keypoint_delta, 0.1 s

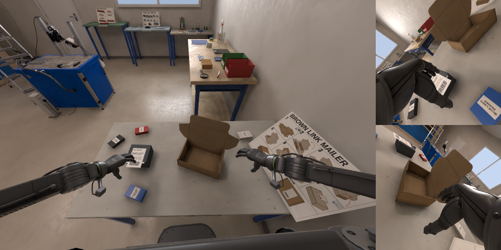R 266 547 264, -13 98 16, -62 -21 76, 74, tips 12 -4 104, 18 83 105, 4 82 105, -11 83 103, -23 83 88. L -274 548 235, 7 99 12, -50 14 -85, 71, tips 12 2 105, 18 -81 105, 3 -81 105, -11 -81 102, -23 -80 90. Base. Camera 700, 0 74 68, 100 0 0

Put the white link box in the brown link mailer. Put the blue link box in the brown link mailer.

R505502502501499499507500504t500501500m500500500r500500500l500500500 L504504494497499494498499504t500500500i500500500m500500500r500500500l500499500
